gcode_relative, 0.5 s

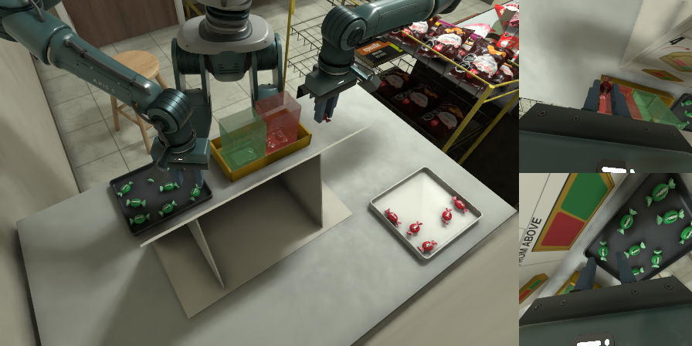R 481 -110 63, 1 -1 -100, -17 -99 0, 36. L 380 210 141, 0 1 -100, 48 -88 -1, 20. Base. Camera 903 -4 652, -59 7 -81, 11 99 1

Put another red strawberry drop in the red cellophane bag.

T2 G91 G1 X-46.0 Y-84.9 Z-6.4 A0.2 B-0.3 C0.0 S15.2
